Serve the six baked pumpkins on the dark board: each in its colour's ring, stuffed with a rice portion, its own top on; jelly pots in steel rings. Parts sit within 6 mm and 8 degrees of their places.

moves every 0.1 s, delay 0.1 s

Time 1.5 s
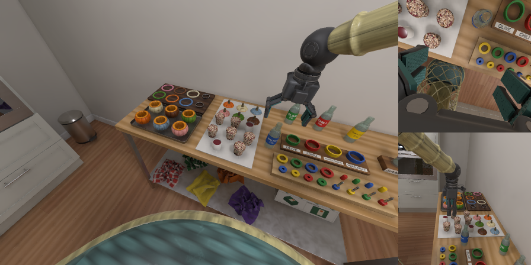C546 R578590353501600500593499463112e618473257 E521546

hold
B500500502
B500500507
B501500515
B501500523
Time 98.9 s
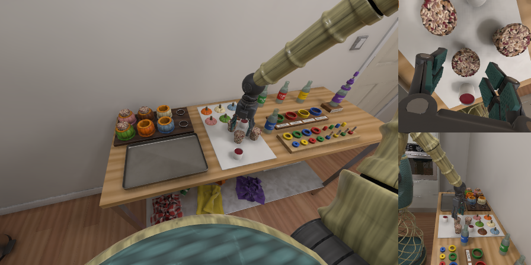C546 R554631383499600500585501448067e599480322 E484545

Re499499500
hold
R499500500
hold
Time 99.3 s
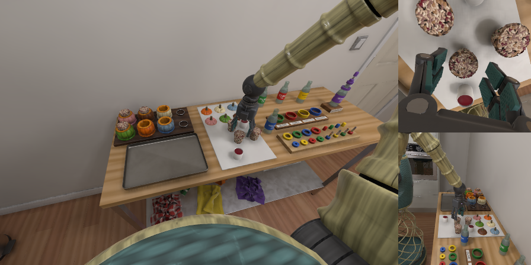C546 R554631383500600500585500448067e599480322 E484545

R498500500
R498500500
R498500500
hold
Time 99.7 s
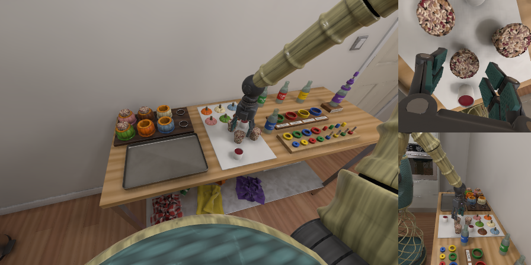C546 R554631384500600500585500448067e598480323 E484545

hold
hold
R500507499
R500514499
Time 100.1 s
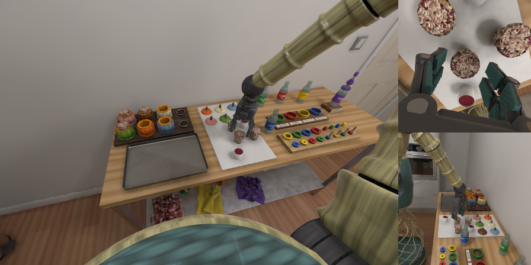C546 R553632384500600500585500448067e598481323 E484545

R500516499
R500512500
R500506499e499503505
Re501501502
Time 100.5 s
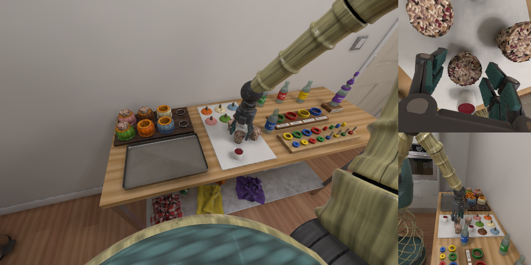C546 R554638383500600500585500448067e596483327 E484545

hold
R499500500500500500479
hold
hold
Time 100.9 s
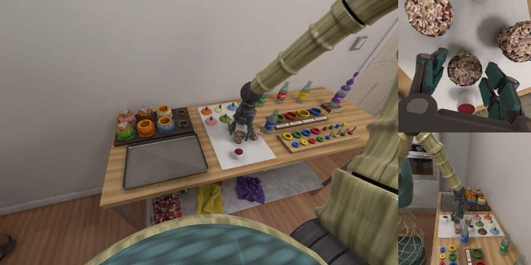C546 R553638383500600500585500448053e596483327 E484545

hold
hold
R500500500
hold
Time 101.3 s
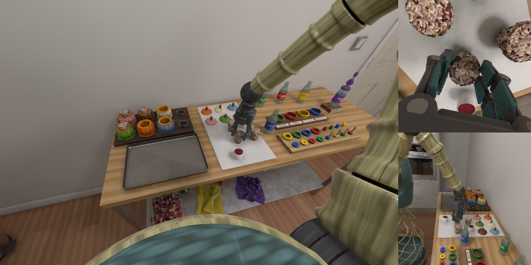C546 R553638383500600500585500448048e596483327 E484545

hold
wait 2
R501500500
hold
hold
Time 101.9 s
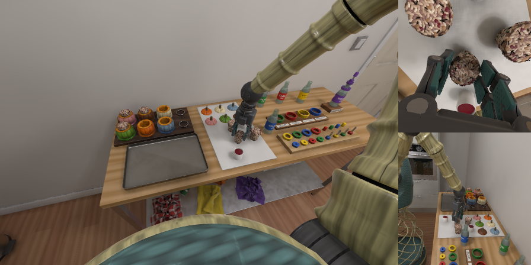C546 R554638383500600500585500448047e596483327 E484545

hold
R499495500
R498488500
R493479500e503492488
R485473501e500491487
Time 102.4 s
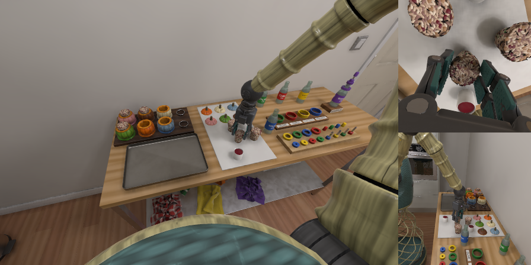C546 R553635383500600500585500448047e597481324 E484545

R473472503e491490491
R461475504e481490498
R453480506e473493505
R449486507e469496510
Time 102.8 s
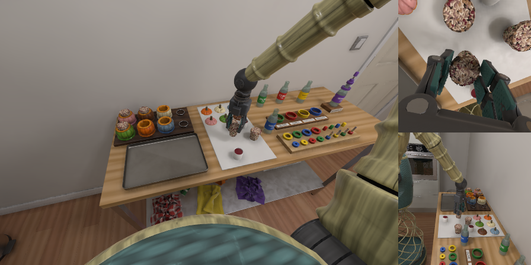C546 R540623385500600500585500448047e589477323 E484545

R448491506e466499513
R448494506e465500513
R448496507e464502513
R447496506e465503513
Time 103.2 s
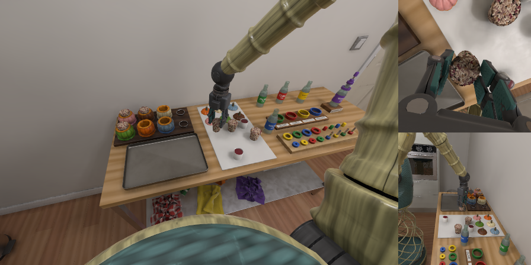C546 R518619388500600500585499448047e573476328 E484545

R447495506e465504512
R448495507e465504511
R448495507e465505510
R448495507e465506510
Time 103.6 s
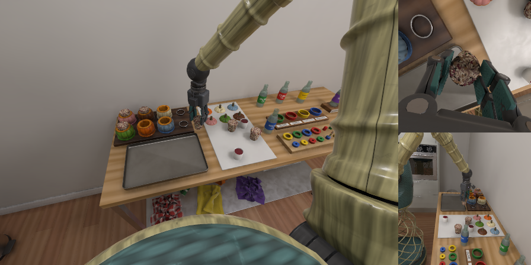C546 R495618391501600500585499448047e557478333 E484545

R448495506e465508509
R448496506e465509508
R448495507e464510507
R448495507e464510507
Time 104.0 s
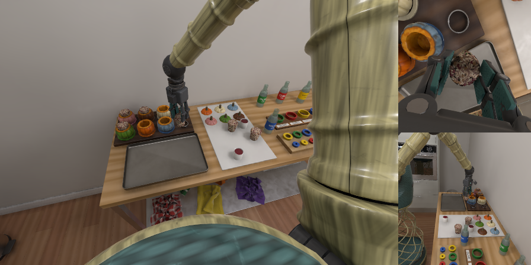C546 R472616394500600500585499448047e541481337 E484545

R447495506e464511507
R448496506e464513506
R448497507e464515505
R449498507e465517505
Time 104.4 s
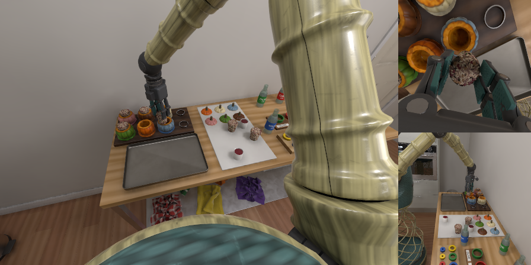C546 R450614398501600500585499448047e525487339 E484545

R454501506
R461504504
R474507503
R486508502
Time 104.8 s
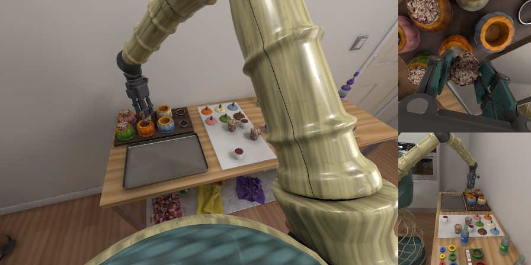C546 R431615400500600500585500448047e513494341 E484545

R495506501
hold
hold
hold
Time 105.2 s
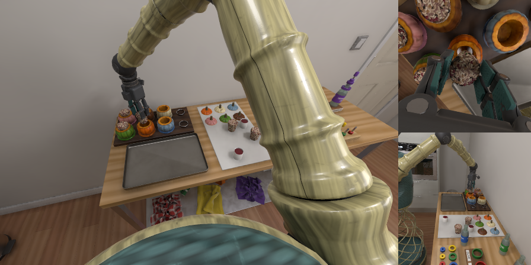C546 R429617401500600500585500448047e511495341 E484545

hold
R501508500
R501518500
R500526500e495513509
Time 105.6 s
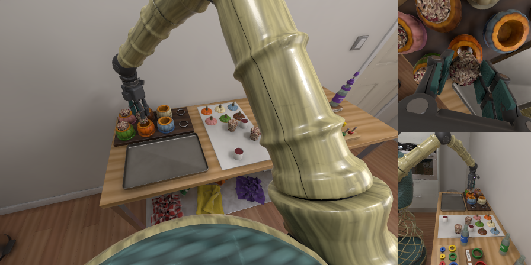C546 R429619401500600500585500448047e510496343 E484545

R499527500e495514510
R500521500
R500513499
R500506499
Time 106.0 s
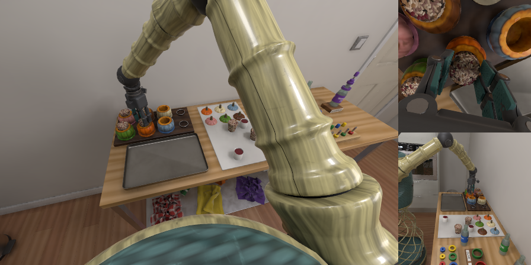C546 R429630401500600500585500448047e508501345 E484545

R500503500500500500514
hold
hold
hold
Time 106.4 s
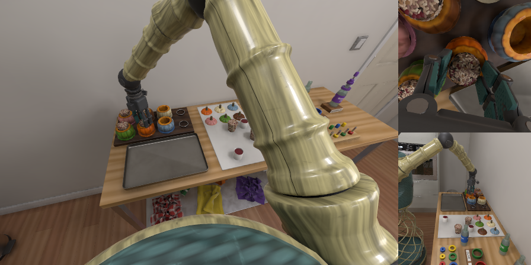C546 R429631401500600500585500448061e508502346 E484545

hold
hold
R500492500
R502484500
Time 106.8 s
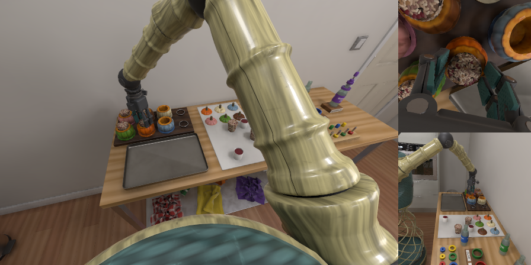C546 R429630401500600500585500448061e508501345 E484545

R512481498
R524486497500500500506
R539492497e530484498
R549498497e537484500
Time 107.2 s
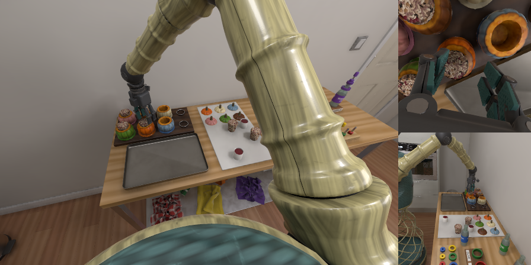C546 R439624400500600500585500448067e517494343 E484545

R554500496e538484498
R554500496e537485497
R554500496e537487496
R554501496e537488496
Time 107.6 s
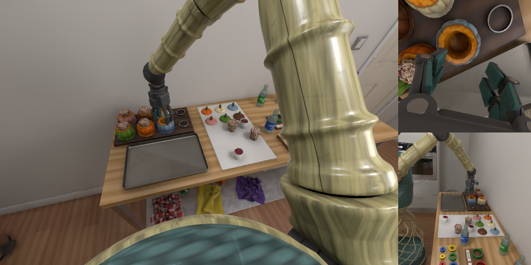C546 R462624398499600500585501448067e534488342 E484545

R554501496e537489495
R554500496e537490494
R554500496e538491493
R554501496e538492492
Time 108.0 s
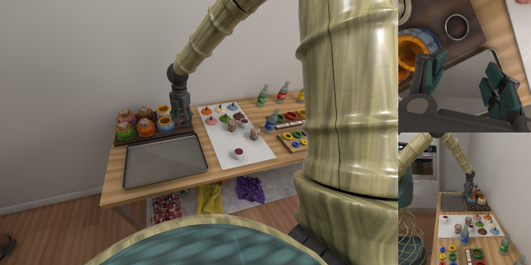C546 R486624396499600500585501448067e551483339 E484545

R553501496e537494492
R553501496e537494491
R554500496e538495490
R554500496e538496489
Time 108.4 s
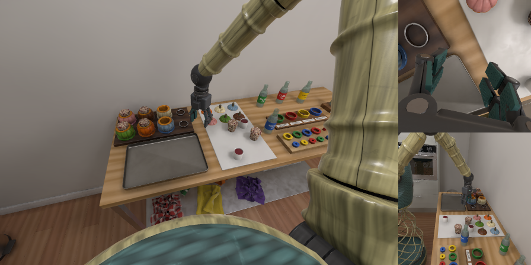C546 R509625394499600500585501448067e568481335 E484545

R553501496e537498488
R553501497e537499487
R554501496e538500486
R554500496e537500484
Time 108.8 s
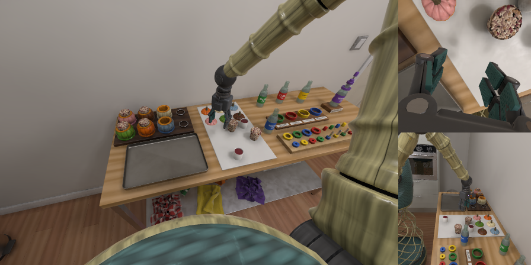C546 R533626392499600500585501448067e585480329 E484545

R554500496e537501483
R553500497e536502483
R553500497e536503482
R553501496e535504481
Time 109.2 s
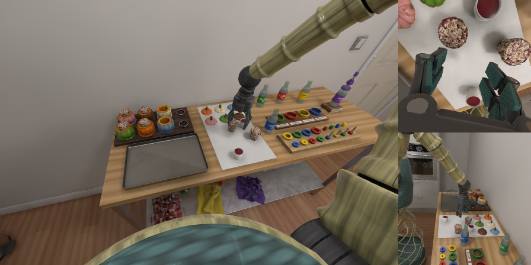C546 R556626390499600500585501448067e603481321 E484545

R550504496e531505484
R545507497e525507488
R530511499e515506496
R515512499e505505503
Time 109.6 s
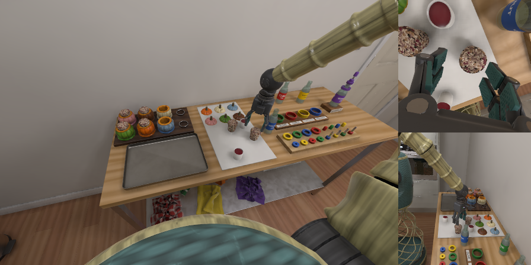C546 R574629389499600500585501448067e614485316 E484545

R505508500e499502504
R501502500e498500501
Re498499500
R499499500
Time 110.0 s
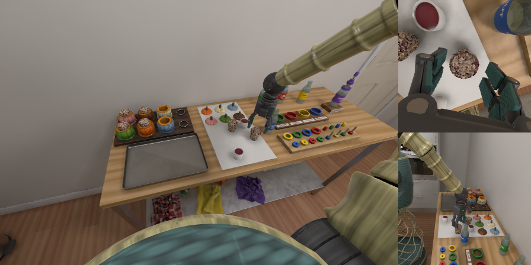C546 R576631389500600500585500448067e615485317 E484545

R498500500
hold
hold
R498499500
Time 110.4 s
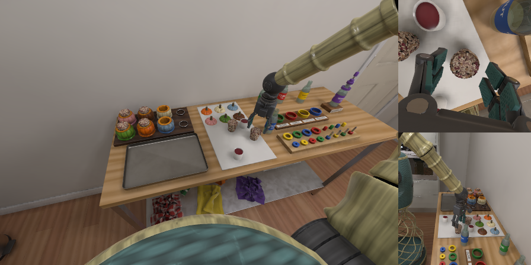C546 R576631389500600500585500448067e614485317 E484545

hold
hold
hold
hold
R500507499
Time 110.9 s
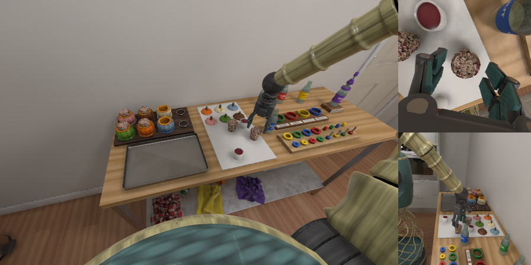C546 R576631389500600500585500448067e614485317 E484545

R500514499
R501516499e498506510
R501512500e499505507
R500507499501500500500e499503504
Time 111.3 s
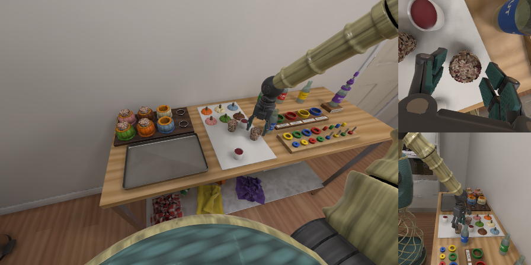C546 R576637389500600499585500448067e613488321 E484545

Re500501501
hold
R499499500500500500479
hold
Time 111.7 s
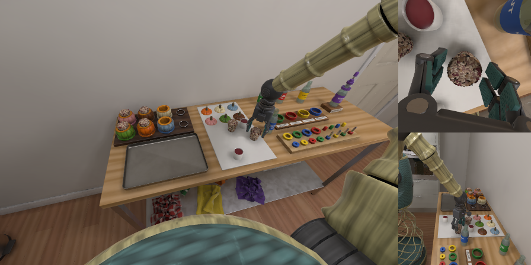C546 R576638389500600500585500448067e613488321 E484545

hold
hold
hold
hold
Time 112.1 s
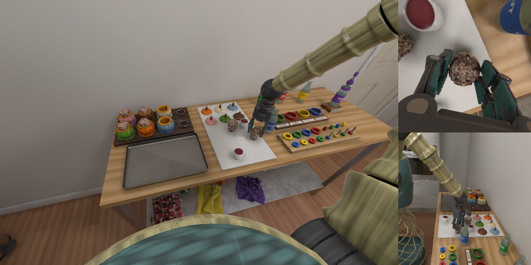C546 R576638389500600500585500448049e613488321 E484545

hold
hold
R499494500
R498486501
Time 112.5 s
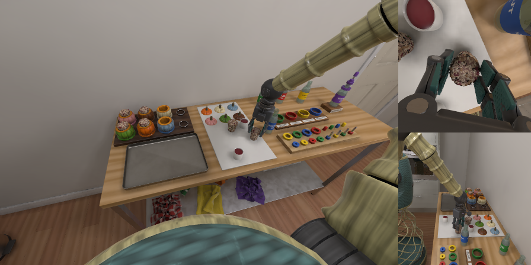C546 R576637389500600500585500448047e613487320 E484545

R493476502
R486469504e497489488
R473467508e490489494
R461471513e480490503
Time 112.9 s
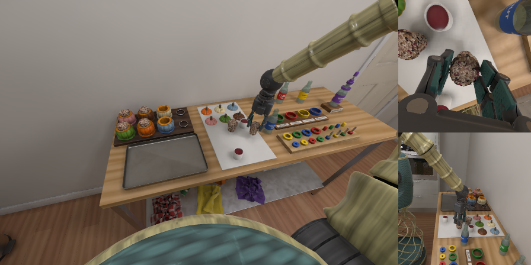C546 R569625391500600500585500448047e611483317 E484545

R452479517e472493513
R448487518e468497519
R448492517e465499522
R447495518e464501523
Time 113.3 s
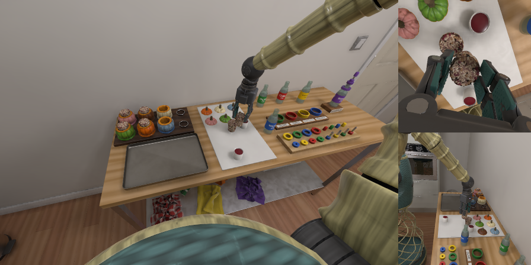C546 R548618398500600500585500448047e597481324 E484545

R446496519e463503523
R446497518e463505522
R446497518e463506520
R446496518e463507520
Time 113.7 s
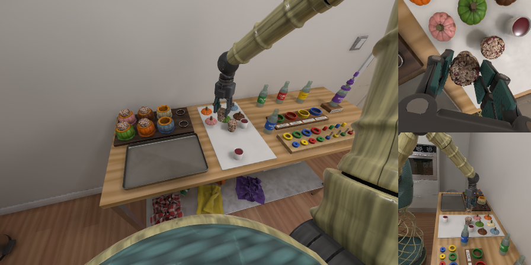C546 R525617407501600500585499448047e580482333 E484545

R446496518e463508519
R447496519e462509518
R447497518e462511517
R446496518e462512516
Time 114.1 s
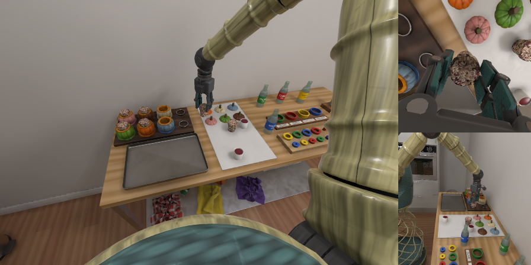C546 R502615415501600500585499448047e563486341 E484545

R447496518
R447496519
R447497518
R447497518e463519513
